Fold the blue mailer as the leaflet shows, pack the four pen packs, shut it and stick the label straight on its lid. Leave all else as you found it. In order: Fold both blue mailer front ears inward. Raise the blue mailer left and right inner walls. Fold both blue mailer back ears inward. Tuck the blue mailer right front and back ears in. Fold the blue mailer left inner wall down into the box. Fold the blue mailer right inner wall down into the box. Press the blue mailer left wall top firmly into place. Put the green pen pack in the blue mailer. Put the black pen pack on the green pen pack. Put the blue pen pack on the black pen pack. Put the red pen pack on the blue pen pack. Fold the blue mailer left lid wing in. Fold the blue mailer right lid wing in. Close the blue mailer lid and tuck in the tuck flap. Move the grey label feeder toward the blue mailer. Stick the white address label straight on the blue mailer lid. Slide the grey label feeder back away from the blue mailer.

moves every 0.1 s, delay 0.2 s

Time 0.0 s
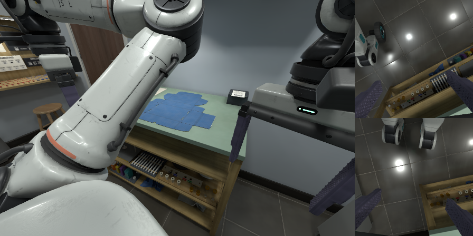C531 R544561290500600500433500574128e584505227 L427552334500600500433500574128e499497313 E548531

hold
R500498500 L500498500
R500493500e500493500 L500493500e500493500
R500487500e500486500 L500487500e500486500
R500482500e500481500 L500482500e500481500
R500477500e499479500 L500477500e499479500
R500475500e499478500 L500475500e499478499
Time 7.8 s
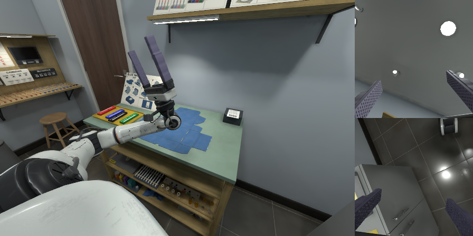C531 R608576259514593467456536582128e602513206 L485506370490404526569474432128e420574332 E548531

L574514518492491542500e490480501
L568514509501491540500e493484501
L562514505506490538500e496487502
L556517505508489536500e499490503
L551520507510490535500e501493503
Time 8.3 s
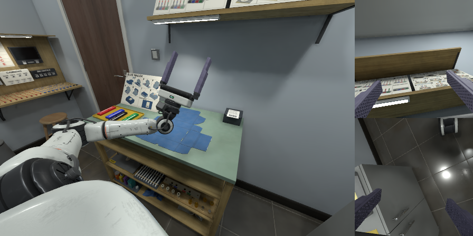C531 R608576259514593467456536582128e602513206 L519514378547420537581523446128e415565333 E548531

L545521508512491534500
L539523508514492533500
L535526508515493532500
L530527508515494531500
L524528507515495530500
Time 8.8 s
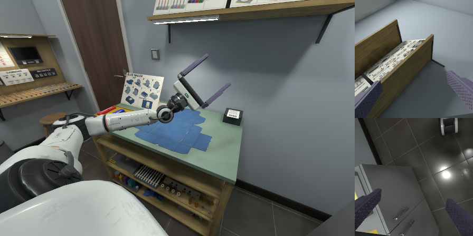C531 R608576259514593467456536582128e602513206 L545531383585458534551582474128e417563335 E548531

L518528505516498529500
L514529504515500528500e507498504
L508530505515501527500
L504530503514502526500
L500530502513503525500
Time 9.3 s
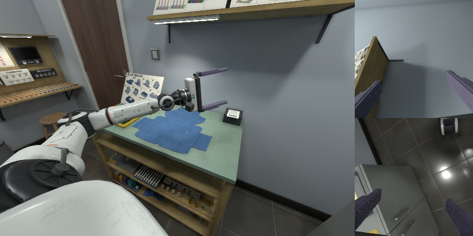C531 R608576259514593467456536582128e602513206 L553546386595495530505600499128e420561337 E548531

L496529502513505525500
L492528500512506524500
L489526499511507522500
L487524499510507521500
L485522498509508520500
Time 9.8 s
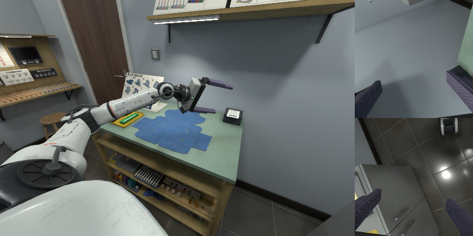C531 R608576259514593467456536582128e602513206 L549563386591536523459587528128e423559338 E548531

L483520497508509519500
L482517496507509517500
L482515495506509516500
L481513496505509516500
L481512496505509514500
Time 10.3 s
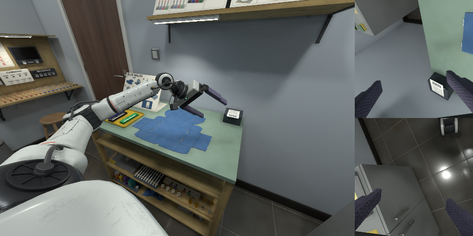C531 R608576259514593467456536582128e602513206 L541572384579559517441566546128e424556340 E548531

L481510495504509513500
L481508495503508512500
L482506495503508511500
L483505495502507510500
L485505496502507509500
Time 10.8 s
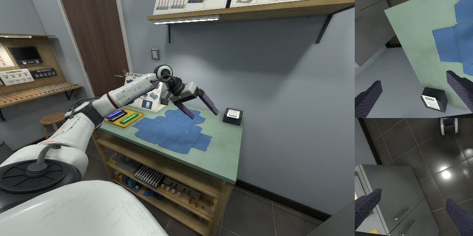C531 R608576259514593467456536582128e602513206 L530578382564576510436546561128e426554341 E548531

L486504496501506507500
L488503497501505506500
L489502497501505506500
L492501497500504505500
L494501498500503503500
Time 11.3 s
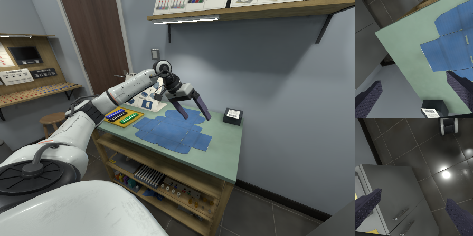C531 R608576259514593467456536582128e602513206 L522580379554584505438535570128e427553341 E548531

L495501499500502502500
hold
L499499500
hold
L500500500
hold
